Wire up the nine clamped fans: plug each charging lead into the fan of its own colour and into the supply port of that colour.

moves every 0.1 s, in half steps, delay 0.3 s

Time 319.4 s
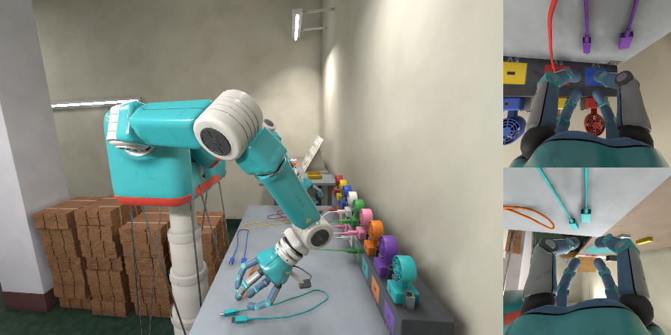C511 R488601374429570499454453425034t500476623i524500623m500524623r476500623e486507358 L571597536571571503447550568029t500522623i521500623m500479623r479500623e514516590

R496520502502500500500t500502500i498500500m500498500r502500500
R498510500t500509497i487500495m500488495r513500495
Rt500498501i504500502m500503501r497500501
Rm500499501r501500501
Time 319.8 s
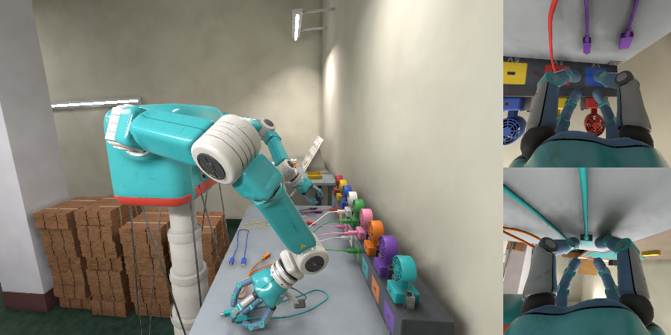C511 R486610374429570503453456423028t500479622i520500622m500520622r480500622e486513358 L571597536571571503447550568029t500522623i521500623m500479623r479500623e514516590

Rt500506498i493500498m500494498r506500498
Rt500521488i472500482m500471481r529500481
Rt500533475i460500462m500460461r541500461
R496498502t500534471i459500456m500466462r534500462
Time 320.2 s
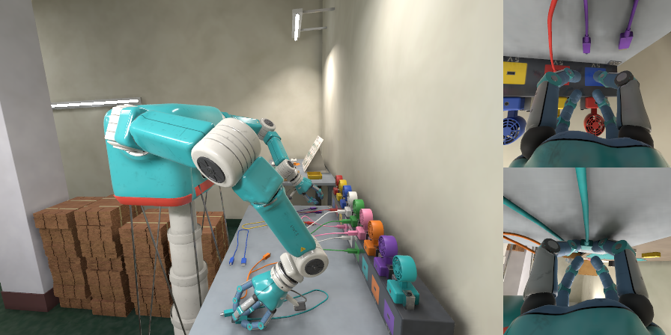C511 R486610374429570504453456423025t500480622i517500622m500518622r482500622e486514358 L571597536571571503447550568029t500522623i521500623m500479623r479500623e514516590

R496488502t500533472m500470468r529500469
R498476500t500531474m500470469r528500470
R500460498t500527480i462500464m500474476r524500477
R498452500t500522486i467500473m500480484r519500484
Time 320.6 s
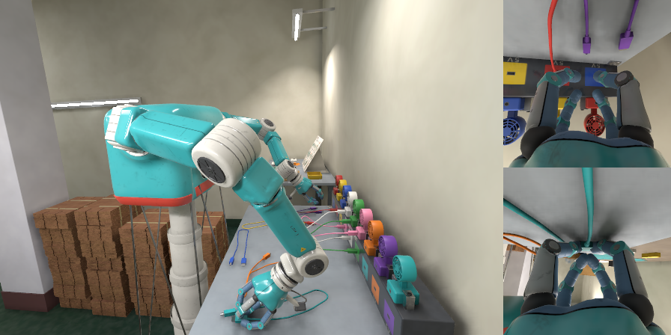C511 R486611374429570504453457423008t500484620i515500621m500505615r496500615e486514358 L571597536571571503447550569029t500522623i521500623m500479623r479500623e514516590

R498466500t500516491i473500481m500486491r513500491
R498486500t500513494i478500486m500491495r508500495
Ri477501485m500490494
hold
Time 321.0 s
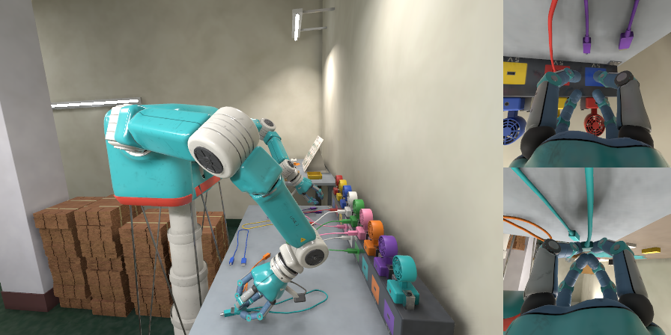C511 R486603374429570504453457423008t500484620i515500621m500505615r496500615e485507355 L571597536571571503447550569029t500522623i521500623m500479623r479500623e514516590

R500494502500498500500e507492509
R507478505498484500500e517480520
R516464512498466500500 L498498500
R527466523498456500500
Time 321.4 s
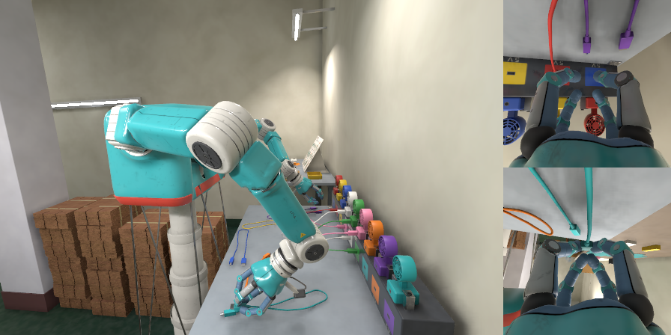C511 R486602374429570504453457423011t500482622i515500621m500506617r495500616e485507355 L571597536571571503447550569029t500522623i521500623m500479623r479500623e514516590

R538474531498450498500
R545482535498444498500
R549486538498440498500
R549490538500440498500
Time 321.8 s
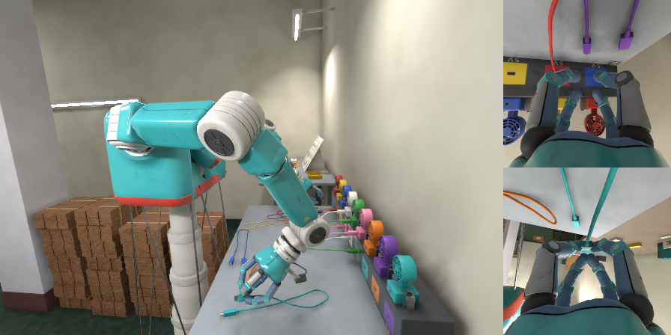C511 R490597377430570488470456415011t500482622i515500621m500506617r495500616e489502362 L571597536571571503447550569029t500522623i521500623m500479623r479500623e514516590

R545492537500438498500e528492573
R543492535498438498500
R543494535498438496500
R541496533499438496500e509506537
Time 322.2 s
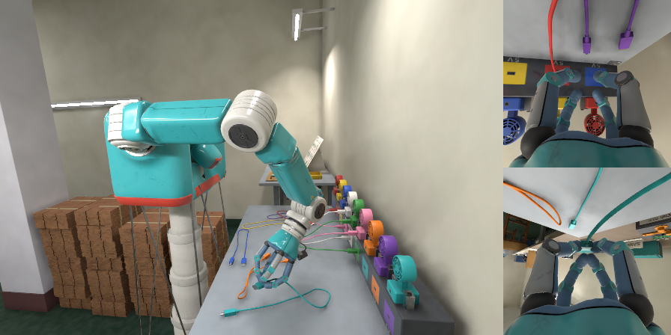C511 R502594385445571456513455412011t500482622i515500621m500506617r495500616e498500380 L571597536571571503447550568029t500522623i521500623m500479623r479500623e514516590

R540498531499438496500
R540500529500438498500
R540500531502438498500
R538502529501438496500
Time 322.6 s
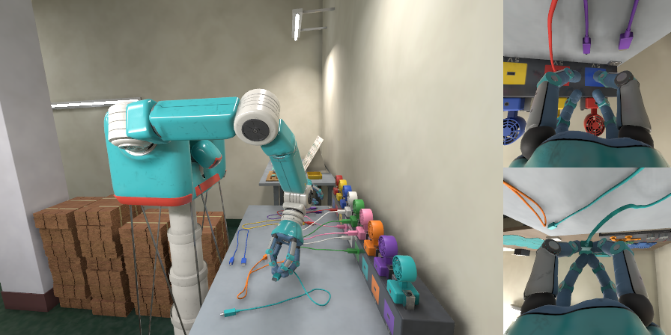C511 R512593391469570436547453425011t500482622i515500621m500506617r495500616e501500389 L571597536571571503447550568029t500522623i521500623m500479623r479500623e514516590

R540504529501438496500
R540506529502438498500
R540506529502438498500e501504504 Le500500500
R540508527501438496500e501508494
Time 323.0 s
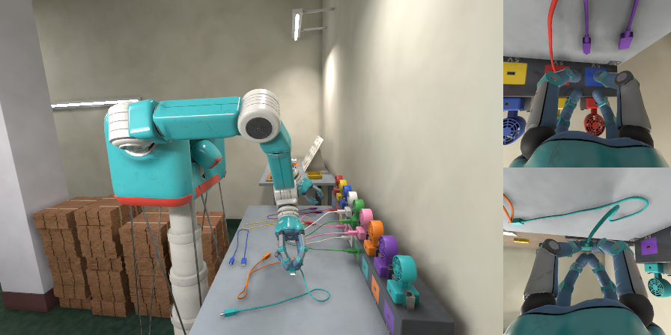C511 R522594397503571429575452454011t500482622i515500621m500506617r495500616e502498396 L571597536571571503447550568029t500522623i521500623m500479623r479500623e514516590

R542510527501438496500e497512478
R546508526502438498500e496516466
R547508524502438498500e495518458 Le500502500
R551508522503438496500e492518453
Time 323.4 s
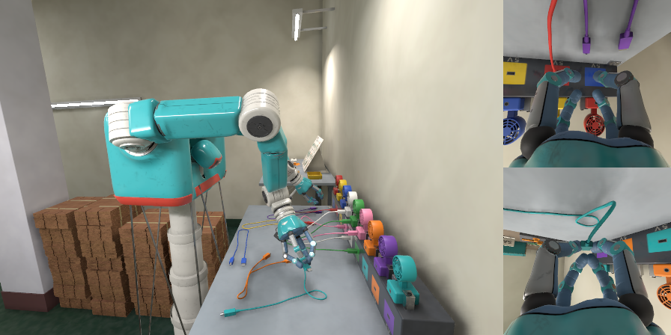C511 R532596403535571439587451493011t500482622i515500621m500506617r495500616e502498398 L571597536571571503447550568029t500522623i521500623m500479623r479500623e514516590

R553512519504438498500t500517491i475501482m500487491r512500492e490518451
R558510511504442498500i475501482e487518449
R557510503504448498500t500520488i470501476m500482486r516500487e485520449
R552510495502454500500t500524485i467501471m500478482r520500483e483526450
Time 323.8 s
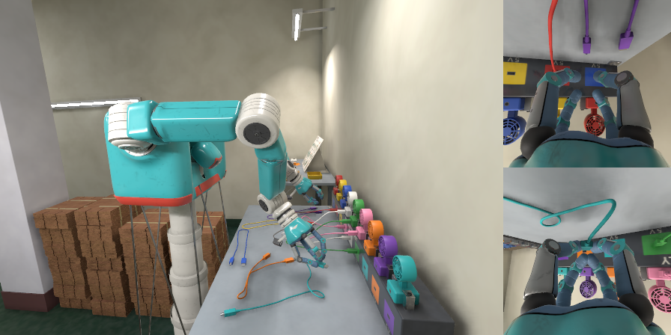C511 R544599410562571466578449536011t500482622i515500621m500506617r495500616e500503387 L571597536571571503447550569029t500522623i521500623m500479623r479500623e514516590

R549506492502460498500t500527481i464501465m500475476r524500477e485518460
R547504490502476498500t500522487i468501474m500480484r518500485e494516485
R541502493t500516492i474501481m500487491r512500492
R524500499t500513494i477501484m500490494r509500494
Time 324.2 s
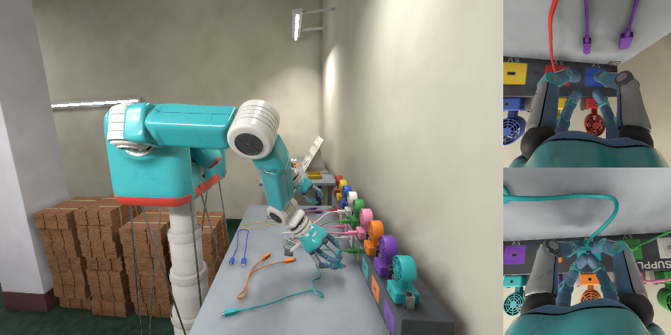C511 R557602410570571492559448562010t500483621i515500621m500506616r496500616e497507377 L571597536571571503447550569029t500522623i521500623m500479623r479500623e514516590

Ri477501484m500490493
Rt500514493i477501484
hold
R500496500500498500500
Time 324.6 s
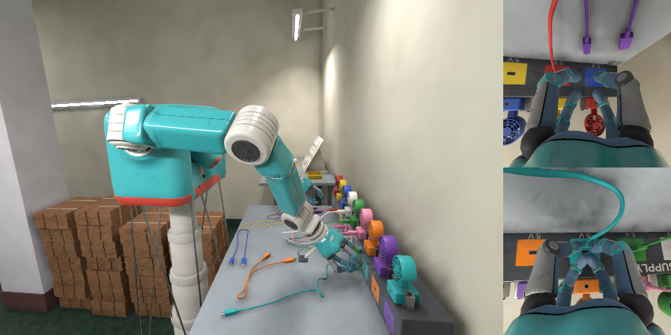C511 R564603409571571498554448566011t500482622i515500621m500506617r495500616e497508377 L571597536571571503447550568029t500522623i521500623m500479623r479500623e514516590

R500496502494496501500
R502494502488494502500e503496510
R504494501
R504496499e497506494
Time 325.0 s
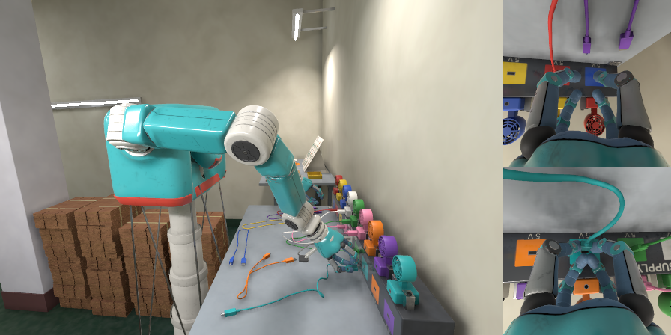C511 R564603409571571498554448566011t500482622i515500621m500506617r495500616e497508377 L571597536571571503447550568029t500522623i521500623m500479623r479500623e514516590

R504498499e497508494
R506496499
R510496499
R512498498
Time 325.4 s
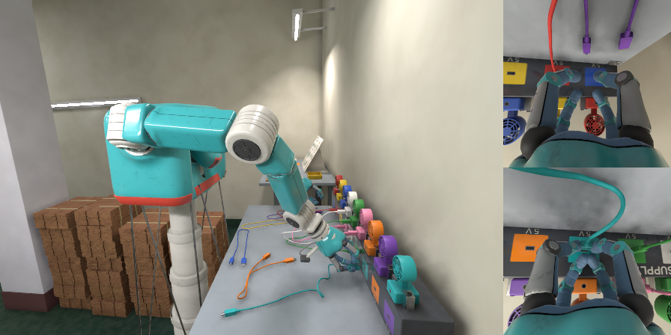C511 R565602410570571496553452570011t500482622i515500621m500506617r495500616e497508378 L571597536571571503447550568029t500522623i521500623m500479623r479500623e514516590

R516498498
R518496498500500500500t500517490i475501482m500486490r512500491
R516496496t500521487i471500477m500482486r516500487
R514496496t500524484i467500472m500478481r520500482
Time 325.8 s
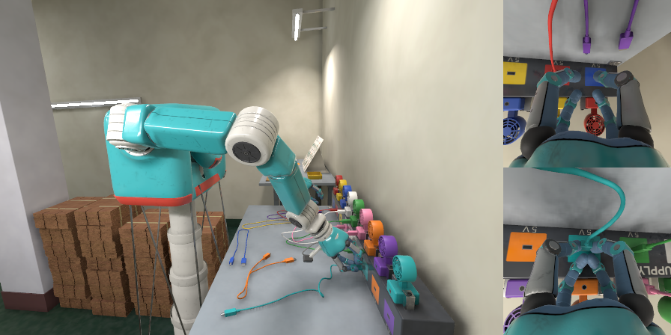C511 R567602409570571496553452570011t500482622i515500621m500506617r495500616e497509378 L571597536571571503447550568029t500522623i521500623m500479623r479500623e514516590

R512496496t500527481i464500466m500475476r524500477
Rt500530478i462500461m500472472r526500473
Rt500532475i460500454m500470467r529500468
L500498500
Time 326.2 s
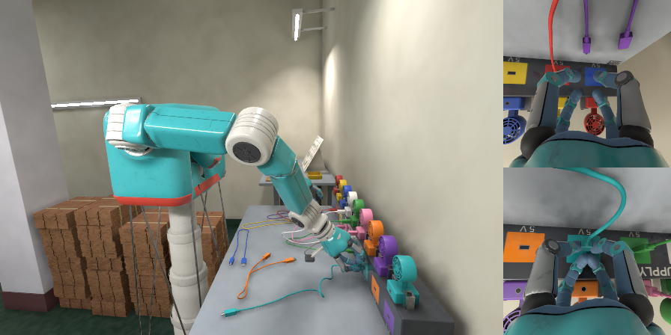C511 R568603409569572497553452570011t500482621i515500621m500506616r496500616e498509379 L570597536571571503447550568029t500522623i521500623m500479623r479500623e514516590

Rm500470468r528500469
Rt500531476
hold
hold
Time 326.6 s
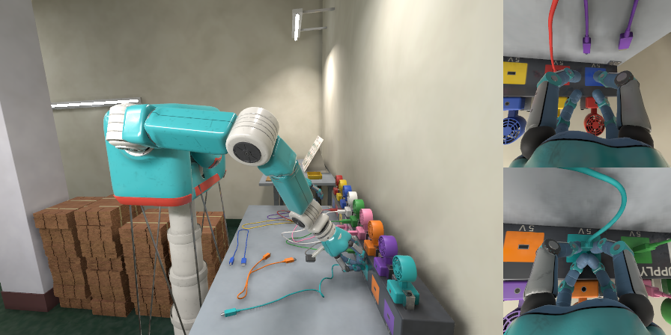C511 R569602409570572497553452570009t500483621i515500620m500505616r497500615e498509380 L570597536571571503447550569029t500522623i521500623m500479623r479500623e514516590

hold
R510496497497500490500
R512496496495500480500
R515494494496500472500
R519494493496500468500
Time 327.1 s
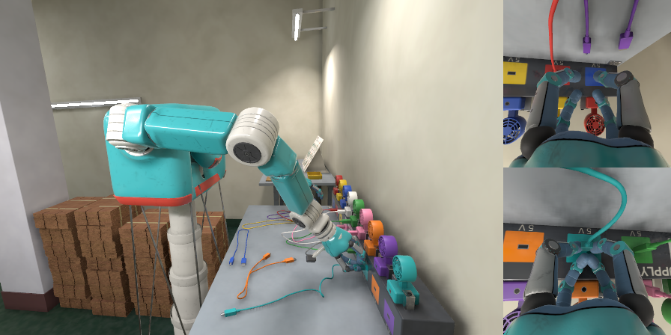C511 R569602409570571497553452570009t500483621i515500620m500505616r497500615e498509380 L570597536571571503447550569029t500522623i521500623m500479623r479500623e514516590

R521494493496502468500
R524492495497502474500t500532473i460500457
R526492495498502484500
hold
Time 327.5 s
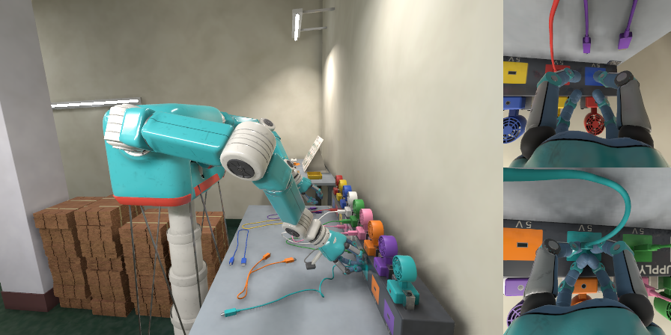C511 R569603409582558495543445572009t500483620i515500620m500505616r497500615e496516376 L570597536571571503447550569029t500522623i521500623m500479623r479500623e514516590

hold
R512492498499500496500t500526482i465500470m500475477r523500478e502496504
R500494500500500500500t500510496i486500493m500490494r509500494e502492500
R498496500t500499500i501500500m500500501r499500500e502496502
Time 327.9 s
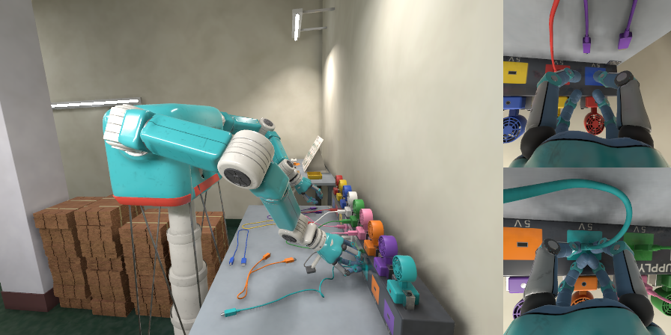C511 R569603409585552495539442572009t500483620i515500620m500505616r497500615e494520375 L570597536571571503447550568029t500522623i521500623m500479623r479500623e514516590

R496494501i500500499m500499500
R484482504t500499499i501500499m500500499r499500499
R467470506500500500500t500499499i501500499m500501498r499500499
R442458507501496504500t500493500i508500500m500510501r489500502
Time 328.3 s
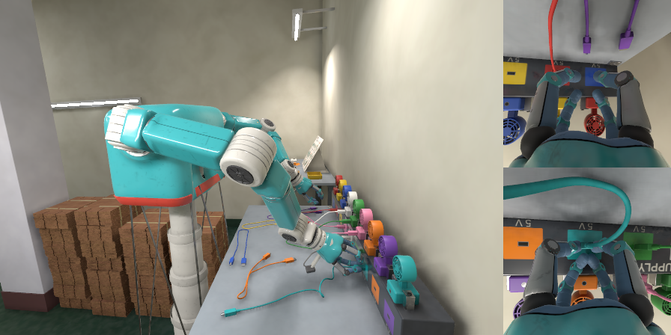C511 R568602409585552495540443572013t500481621i517500621m500508617r495500616e495519375 L571597536571571503447550569029t500522623i521500623m500479623r479500623e514516590

R423452514501490508500t500492502i510500502m500514504r484500505e492448467
R413464527502484512500i509500502m500515505r483500506e493452475
R409484544502482516500t500497502i506500502m500512505r487500505e496470488
R408498554502480516500t500498501m500508503r491500503e502484502
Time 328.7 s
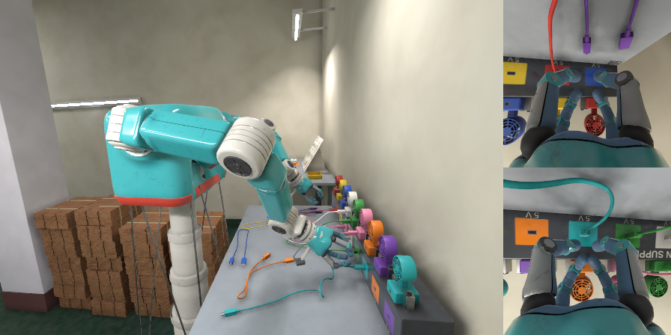C511 R559596411584554497539443572022t500477621i520500621m500512617r489500617e494514371 L571597536571571503447550569029t500522623i521500623m500479623r479500623e514516590

R413504558500480516500t500502501i498500501m500501502r499500502
R415508559500480516500t500504499i493500498m500494498r507500498
R421508559500482514500t500518493i474500488m500474488r526500488e511506525
R432506549499488510500t500506498i492500497m500492497r508500497e511510525
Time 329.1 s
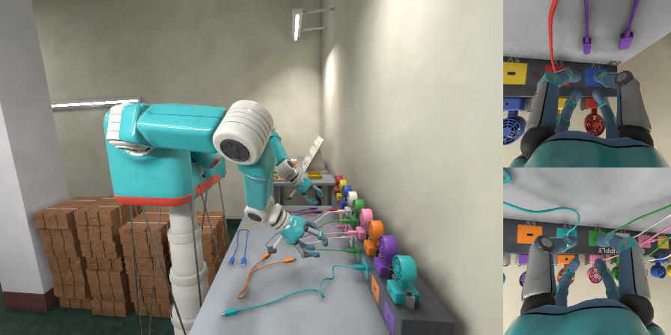C511 R540593421577563509535446577041t500472623i528500623m500526623r474500623e493506368 L570597536571571503447550569029t500522623i521500623m500479623r479500623e514516590

R448504537499492506500t500514493i480500490m500481490r518500490e509512523
R469502522501496504500t500492504i513500506m500514506r486500506
hold
hold
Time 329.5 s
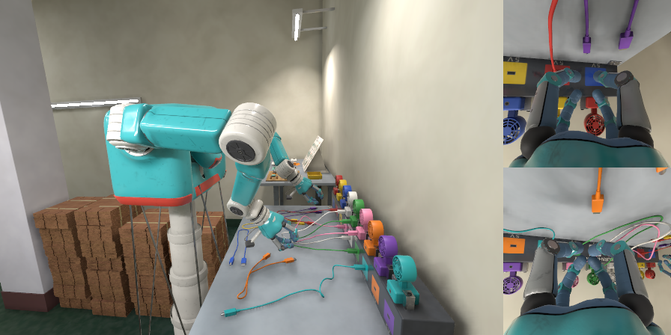C511 R523596433569570517531450581013t500484619i511500617m500510617r490500617e496508374 L571597536571571503447550568029t500522623i521500623m500479623r479500623e514516590

hold
R504526503492496497500
R509554509485494496500
R507560509488494498500e506546533
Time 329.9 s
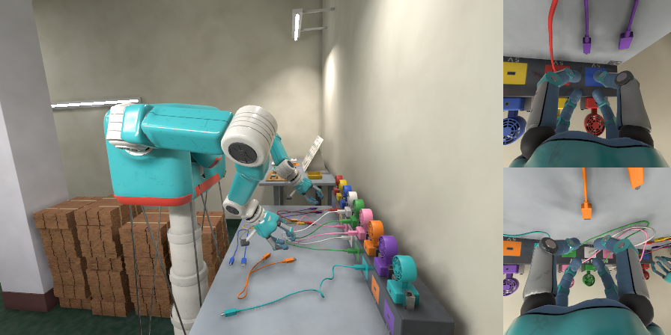C511 R521596434568571518531450581032t500477623i523500623m500522622r478500622e496508375 L571597536571571503447550569029t500522623i521500623m500479623r479500623e514516590

R502548504t500502500i498500500m500498500r502500500e501538524
R498534500t500507497i490500496m500490496r510500496
R500520500500500498500t500502500i498500500m500498500r502500500
R498510500t500508497i488500495m500488495r512500495
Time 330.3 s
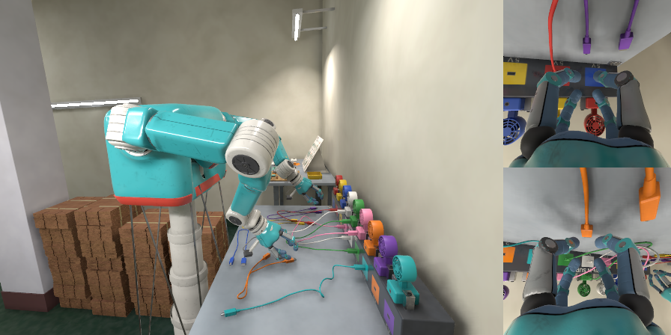C511 R523607436569571515527456586035t500476623i524500623m500524623r476500623e497515380 L571597536571571503447550569029t500522623i521500623m500479623r479500623e514516590

Rt500511495i486500493m500485493r515500493
Ri488500494m500487493r514500493
Rt500513494i485500493m500489494r511500494
Rt500524485i470500479m500480485r520500485
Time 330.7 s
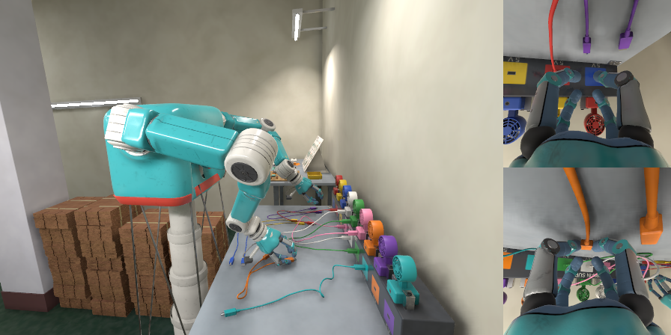C511 R523611436570570515526456586022t500481622i517500621m500516620r484500620e497520381 L570597536571571503447550568029t500522623i521500623m500479623r479500623e514516590

Rt500533473i460500460m500470470r530500469
Ri459500458m500470470
R502498498i459500457r527500471
R502488498t500530475r527500472
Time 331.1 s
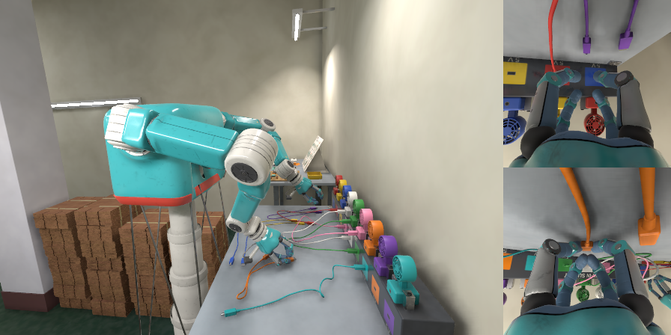C511 R523611436569570515527456586008t500484620i516500621m500506615r496500614e497520381 L570597536571571503447550568029t500522623i521500623m500479623r479500623e514516590

R500476498
R500458500t500528478i460500461m500473475r525500475
R500452500t500524483i464500470m500478482r520500482e506462497
R498468500t500519488i470500478m500484488r515500489
